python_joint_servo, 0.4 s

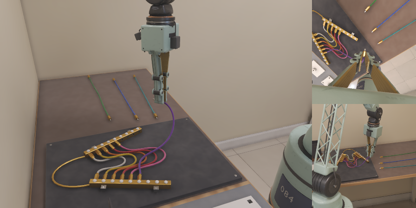R joints 42 20 124 9 40 -3, 461 -349 142, 2 12 -99, -72 -69 -9, 11. Torso joints 7. Base. Camera 751 384 547, -31 -82 -48, -94 34 2
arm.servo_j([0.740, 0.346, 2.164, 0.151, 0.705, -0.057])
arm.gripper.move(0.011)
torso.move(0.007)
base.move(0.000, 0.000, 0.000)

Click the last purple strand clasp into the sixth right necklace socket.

arm.servo_j([0.711, 0.305, 2.236, 0.213, 0.685, -0.118])
arm.gripper.move(0.000)
